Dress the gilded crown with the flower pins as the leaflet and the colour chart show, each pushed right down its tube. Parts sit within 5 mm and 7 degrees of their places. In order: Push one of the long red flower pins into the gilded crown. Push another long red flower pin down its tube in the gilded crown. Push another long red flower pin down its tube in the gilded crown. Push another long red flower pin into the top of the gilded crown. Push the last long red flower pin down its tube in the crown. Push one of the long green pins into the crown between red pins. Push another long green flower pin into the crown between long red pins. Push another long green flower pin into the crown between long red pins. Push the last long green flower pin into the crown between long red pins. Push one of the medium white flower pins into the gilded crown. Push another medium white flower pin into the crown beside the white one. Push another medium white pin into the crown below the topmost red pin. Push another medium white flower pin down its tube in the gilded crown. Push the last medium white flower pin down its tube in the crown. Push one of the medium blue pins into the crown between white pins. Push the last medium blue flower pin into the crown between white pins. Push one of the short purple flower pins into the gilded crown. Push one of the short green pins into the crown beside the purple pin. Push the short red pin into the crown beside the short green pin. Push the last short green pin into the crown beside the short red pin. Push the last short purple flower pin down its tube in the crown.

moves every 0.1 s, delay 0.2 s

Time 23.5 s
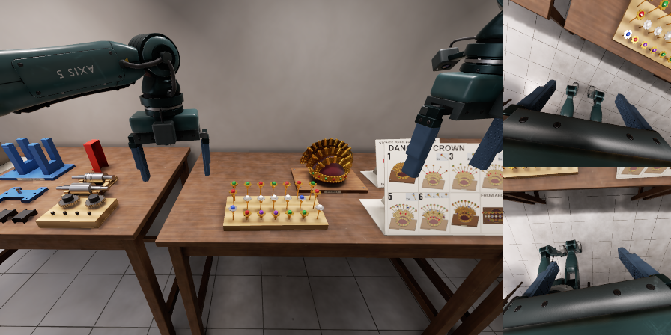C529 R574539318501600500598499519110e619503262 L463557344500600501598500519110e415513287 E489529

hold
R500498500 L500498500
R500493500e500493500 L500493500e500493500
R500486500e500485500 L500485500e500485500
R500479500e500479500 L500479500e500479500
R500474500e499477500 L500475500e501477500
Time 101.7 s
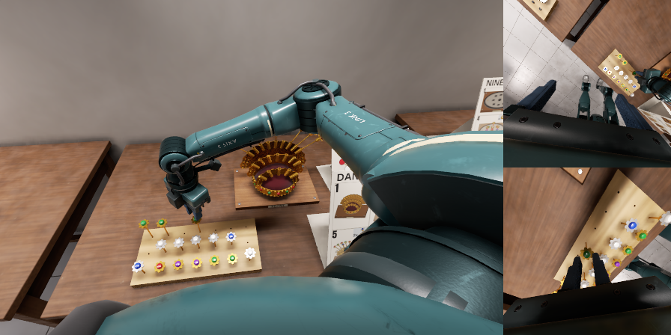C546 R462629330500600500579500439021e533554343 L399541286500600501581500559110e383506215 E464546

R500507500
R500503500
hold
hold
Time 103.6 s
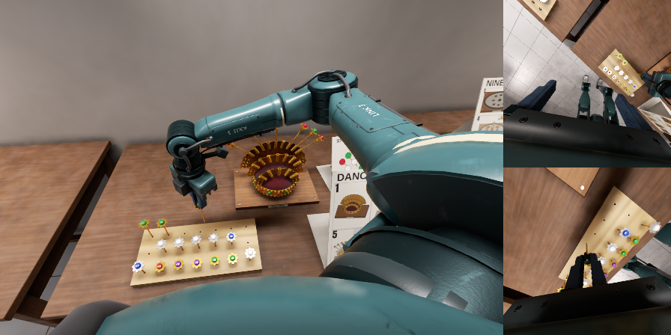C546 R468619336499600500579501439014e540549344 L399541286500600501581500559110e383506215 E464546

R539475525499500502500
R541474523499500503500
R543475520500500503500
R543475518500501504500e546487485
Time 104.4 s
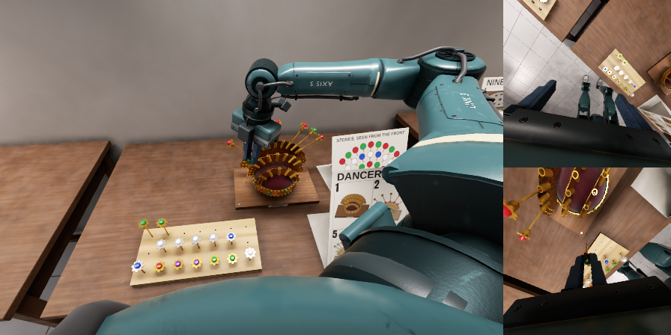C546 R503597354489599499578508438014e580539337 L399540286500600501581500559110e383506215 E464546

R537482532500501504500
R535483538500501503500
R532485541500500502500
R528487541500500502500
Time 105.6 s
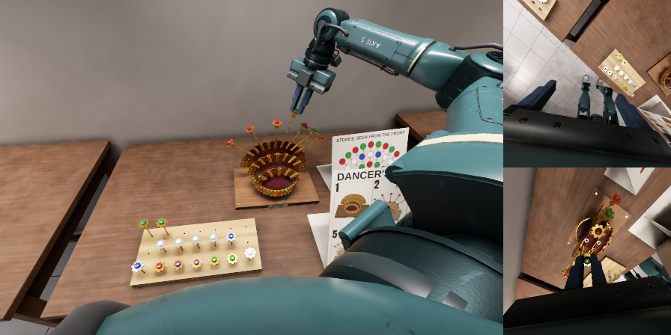C546 R534583389479598497576514437014e590537330 L399540286500600501581500559110e383506215 E464546

hold
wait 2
R499503500500500499500e498497501
R499506501499500498500e497498502
R498507501e497498501
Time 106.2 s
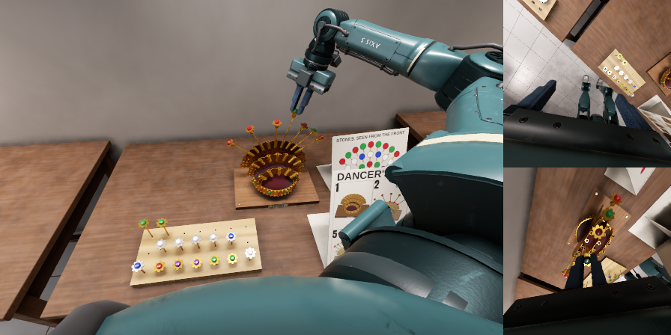C546 R534584389480598497576514437014e590537330 L399540286500600501581500558110e383506215 E464546

R499509500e499501501
R500510500500500502500
R501513500500500504500
R501514500500500504500
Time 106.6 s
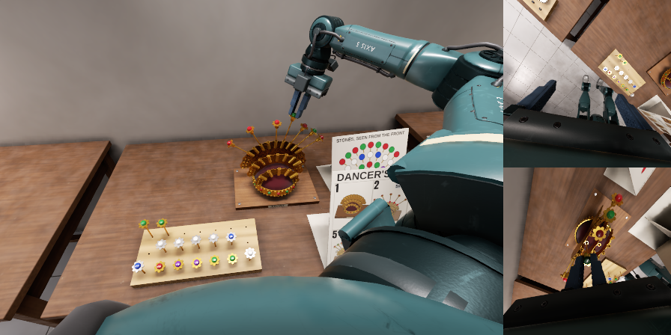C546 R534587390481598497577513437014e589537331 L399541286500600501581500559110e383506215 E464546

R501513500500500504500
R500510500
R499506500
hold
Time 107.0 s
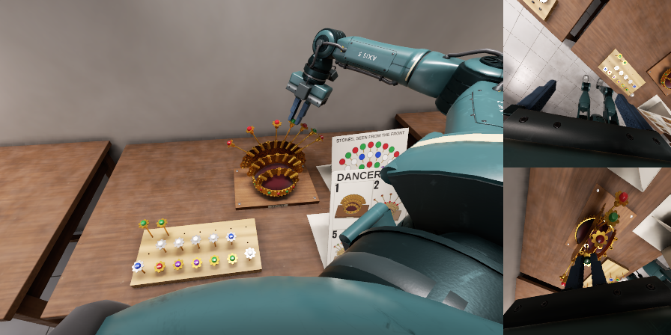C546 R534593390475597496576517437014e591539330 L399541286500600501581500559110e383506215 E464546

R500502500
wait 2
R500502500500500500510
R500502500500500500507
hold
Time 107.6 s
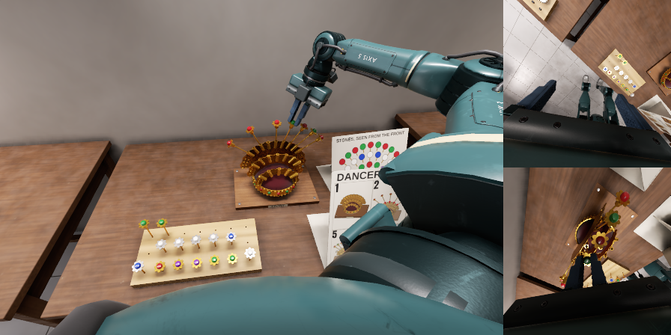C546 R534593390475597497576517437014e591539330 L399541286500600501581500558110e383506215 E464546

hold
R500499500
R502494500
R499488497500499500500
R492485490500498499500
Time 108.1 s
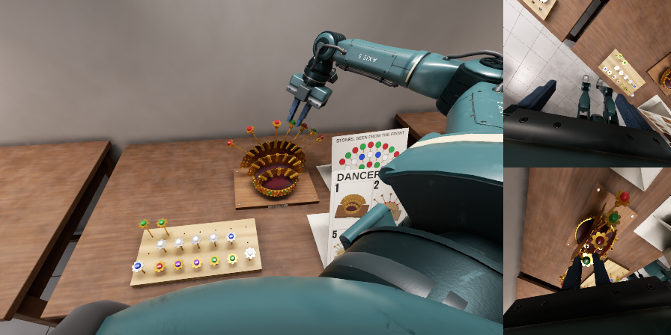C546 R534593390475597496576517437021e591539330 L399541286500600501581500559110e383506215 E464546

R480487479500497499500
R468492470500495499500
R461497465501494498500
R458501464501492498500
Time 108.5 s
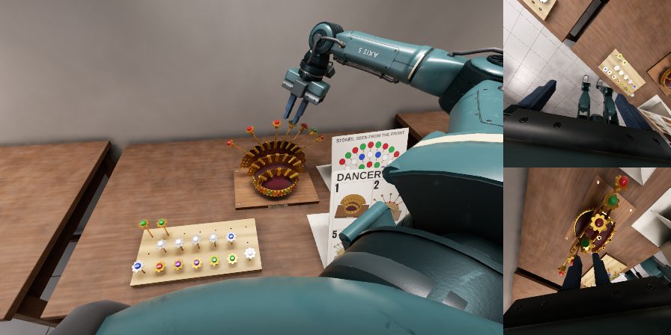C546 R528588384476597496578517440021e592538329 L399541286500600501581500559110e383506215 E464546

R457504465501491498500
R457507466501490497500e480498512
R457511467501488497500e475498514
R458514471502487497500e471499515
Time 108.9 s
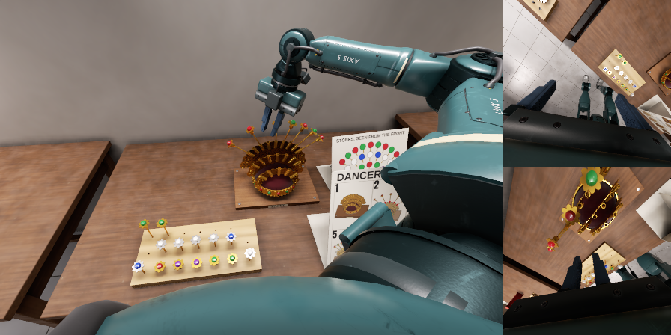C546 R510589369480598496585515450021e588538332 L399541286500600501581500558110e383506215 E464546

R458519474502486496500
R457522477502485496500
R458526479502484496500
R458528480503484496500
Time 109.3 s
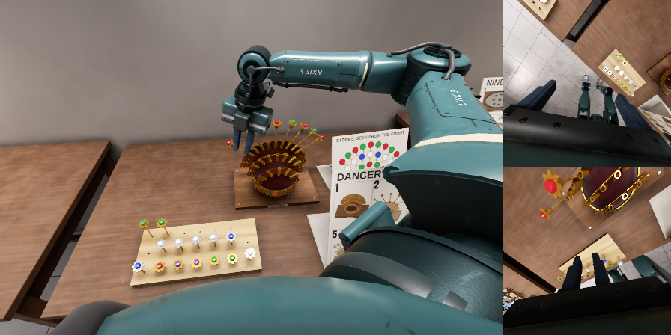C546 R492595357487599495594511468021e575538339 L399541286500600501581500559110e383506215 E464546

R458527480503486497500
R458527480502487497500
R457526479502488497500
R457524477502490498500e450508499
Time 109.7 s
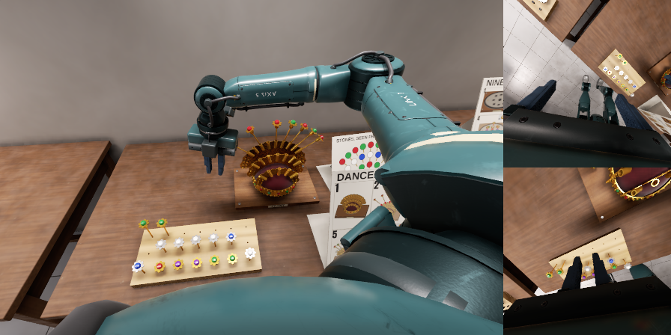C546 R474607348493600497599506490021e555542344 L399541286500600501581500559110e383506215 E464546

R457522476502492498500
R456520475502492498500
R459519475501493499500
R462517476501495499500
